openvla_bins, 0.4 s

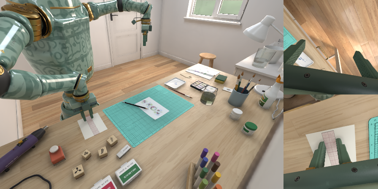R -275 116 682, -1 82 57, 81 -33 49, 25. L 26 -393 997, -1 82 58, 11 -57 81, 110. Camera 515, 1 -82 -58

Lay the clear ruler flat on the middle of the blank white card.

126 131 135 130 128 128 35 128 128 128 128 128 128 255
